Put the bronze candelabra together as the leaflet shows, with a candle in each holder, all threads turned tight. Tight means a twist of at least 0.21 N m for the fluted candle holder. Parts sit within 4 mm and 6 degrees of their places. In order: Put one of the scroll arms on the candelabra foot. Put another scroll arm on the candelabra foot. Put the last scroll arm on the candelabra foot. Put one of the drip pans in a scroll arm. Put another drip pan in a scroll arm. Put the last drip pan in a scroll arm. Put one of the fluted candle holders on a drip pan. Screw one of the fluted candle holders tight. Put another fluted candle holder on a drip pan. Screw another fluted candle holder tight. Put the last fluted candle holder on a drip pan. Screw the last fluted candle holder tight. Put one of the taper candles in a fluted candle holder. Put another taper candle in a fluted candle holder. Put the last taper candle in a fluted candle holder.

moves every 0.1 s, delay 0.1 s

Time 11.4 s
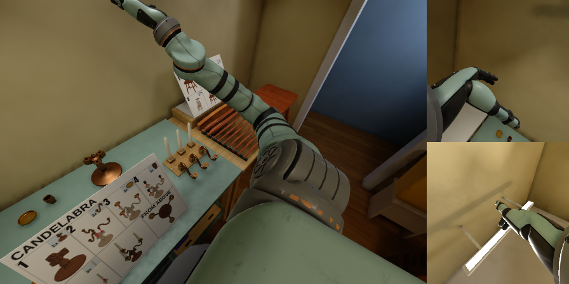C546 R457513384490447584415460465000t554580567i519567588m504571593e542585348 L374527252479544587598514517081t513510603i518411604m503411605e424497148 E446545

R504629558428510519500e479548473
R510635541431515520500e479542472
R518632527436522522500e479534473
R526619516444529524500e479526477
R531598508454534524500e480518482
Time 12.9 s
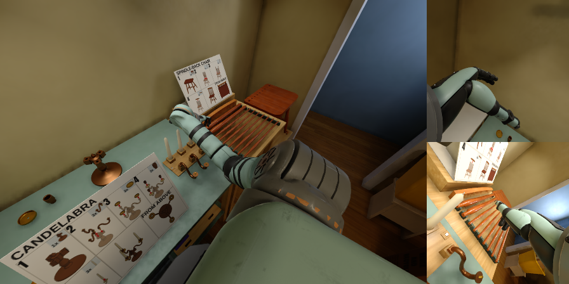C546 R492637400521598504556485582000t554580567i519567588m504571593e522612326 L375527251479544587598514517081t513510603i518411604m503411605e425497148 E446545

R505504497499506500500e497500500
hold
hold
hold
R501498499
R501503499
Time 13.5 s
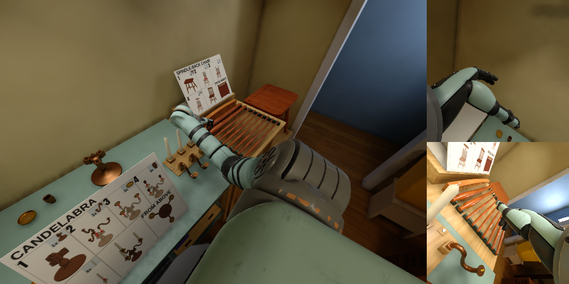C546 R493638399521598502560485579000t554580567i519567588m504571593e521612326 L375527251479544587598513517081t513510603i518411604m503411605e425497148 E446545

R501517499
R501529499501500500500
R501535499
R501535499
R501530499
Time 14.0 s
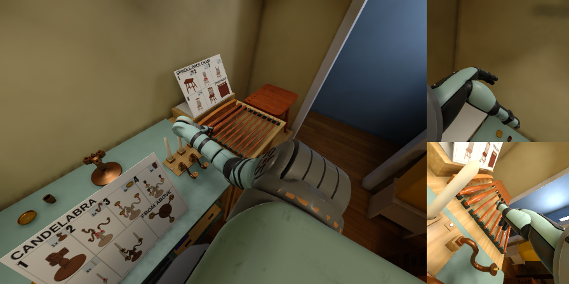C546 R493654399521598503560484579000t554580567i519567588m504571593e523612325 L375527251479544587598513517081t513510603i518411604m503411605e425497148 E446545

R501521499
R501509499
hold
hold
R500498499500500500500
hold
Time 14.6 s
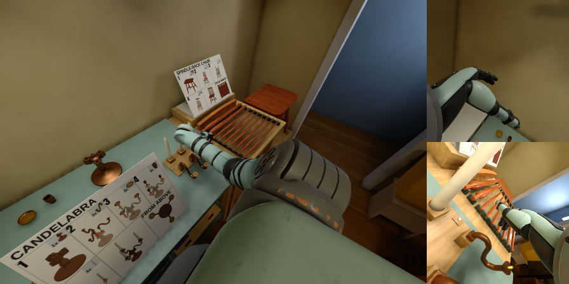C546 R493660399521598503560485579000t554580567i519567588m504571593e522612325 L375527251479544587598514517081t513510603i518411604m503411605e425497148 E446545

R501503499
R501513498500501500500e498497503
R500522497e495497503
R500525497499501500500e492497502
R500524496
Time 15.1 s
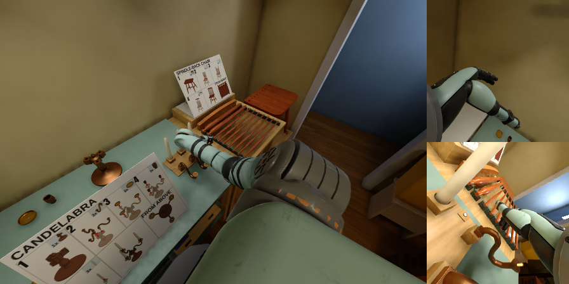C546 R493670398522598502561485578000t554580567i519567588m504571593e520611326 L375527251479544587598513517081t513510603i518411604m503411605e424497148 E446545

R499519497
R500514498
hold
hold
hold
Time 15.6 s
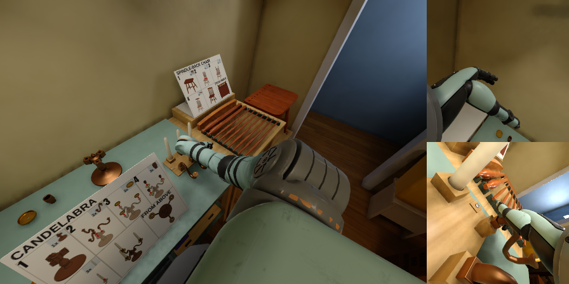C546 R493676397522598502561485578000t554580567i519567588m504571593e517611327 L375527251479544587598513517081t513510603i518411604m503411605e425497148 E446545

hold
R500499499
Ri500490495m500489494
Ri500489494m500488494
Ri499490494m500488493
Ri499492492m500490492
Ri500492492m500491491
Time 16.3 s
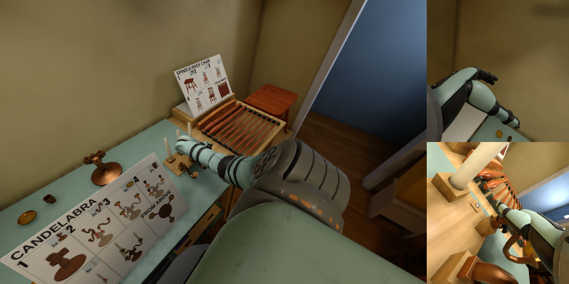C546 R493676397522598502561485578000t554580567i519556582m504558586e517611327 L375527251479544587598513517081t513510603i518411604m503411605e425497148 E446545

Ri500493492m500492491
Ri500494492m500494491
Ri500495491m500494490
Ri500495491m500494490
Ri500495491m500494490
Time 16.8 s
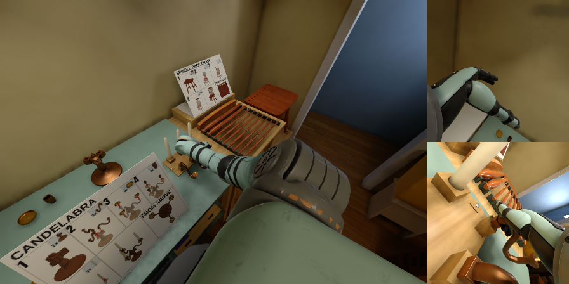C546 R493676397522598502561485578000t554580567i519546568m504547571e517611327 L375527251479544587598513517081t513510603i518411604m503411605e425497148 E446545

Ri500495491m500497496
Ri500501500m500501500
Ri500500499m500500499
R501497499i500500499
Rt497501500i500500499
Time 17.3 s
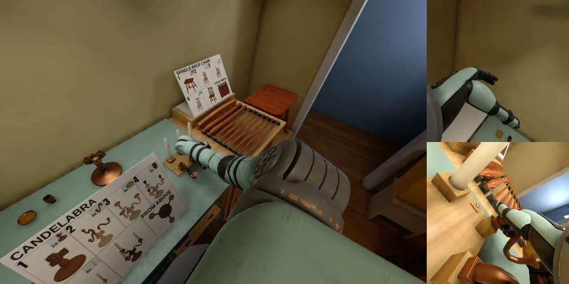C546 R493676397522598502561485578000t554580566i519543562m504544566e517611326 L375527251479544587598513517081t513510603i518411604m503411605e425497147 E446545

Rt495502500i500500499
Ri500500498m500499498
R501498499m500499497
hold
R500498499t502500500i500500498m500499497
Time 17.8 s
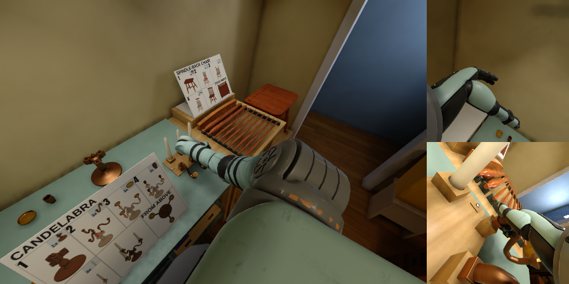C546 R493677397522598502561485578000t550582566i519542560m504542564e517610326 L375527251479544587598513517081t513510603i518411604m503411605e425497147 E446545

R500499499t504498500i500500497m500499496
hold
R501499499
R501499499i500500497m500500497
Rm500500497
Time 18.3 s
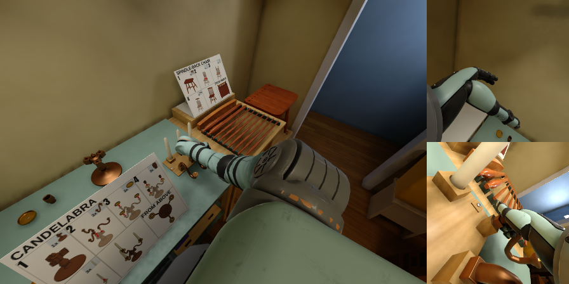C546 R493677397522598502561485578000t554580566i519542556m504541561e517610327 L375527251479544587598513517081t513510603i518411604m503411605e425497147 E446545

Rm500500497
Ri501500497m500500497
Rm500500497
Rm500500497
Ri500500497m500500497
Rm500500497
Rm500500497
Ri500500497m500500497
Rm500500497
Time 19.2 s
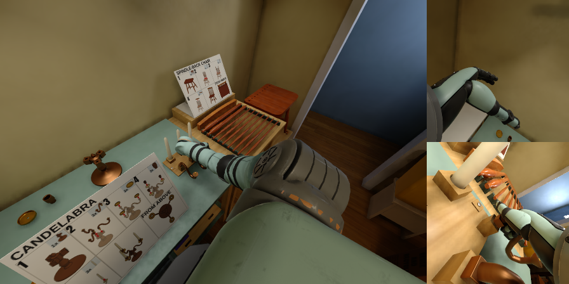C546 R493678397522598502561485578000t554580566i519541553m504540557e517610326 L375527251479544587598513517081t513510603i518411604m503411605e425497147 E446545

Rm500500497
Ri500501497m500500497
Ri500501499
Ri500501498
R501495499m500501497
R501494499
R501492500i500501497m500501496
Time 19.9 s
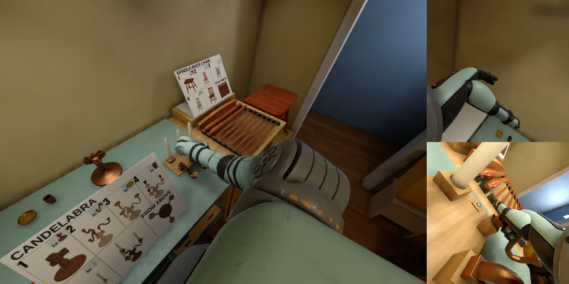C546 R493677397522598502561485578000t554580567i519540551m504539554e517611326 L375527251479544587598513517081t513510603i518411604m503411605e425497147 E446545

R501490501t497502500m500501496
R502490501t495503500i500501497m500501496
R502489500t495503499i501501497m500501496
R502487500t495502499m500501496
R502486499m500501496
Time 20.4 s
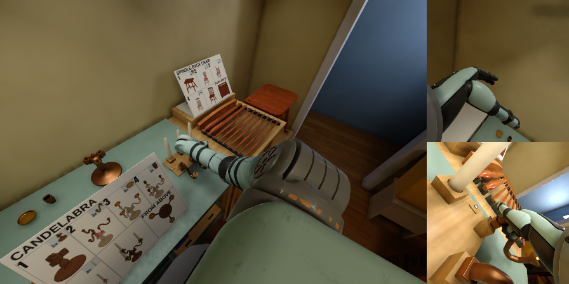C546 R493674397522598502561485578000t550582566i519539548m504538549e519611325 L375527251479544587598513517081t513510603i518411604m503411605e425497147 E446545

R501487498t497501500
R500483499t498501500m500501497
R500478500i500501499
R506471503500497499500i500501500m500501500
R513465506499494499500m500501500e521500504
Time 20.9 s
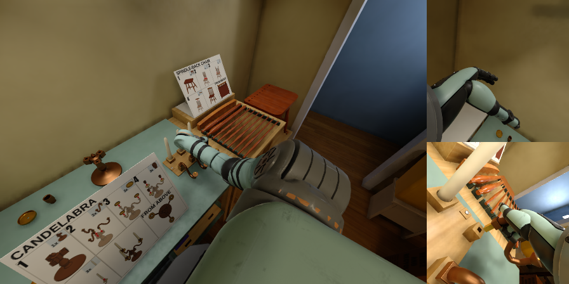C546 R493665398521598502560485578000t546584566i520538547m505538546e523613325 L375527251479544587598513517081t513510603i518411604m503411605e425497148 E446545

R523461511498491499500t503499500m500501499
R531461516497487498500t504498501i500501499m500501499
R536461519496485498500
R538462520496484498500m500502498
R539463521497483498500e544478513
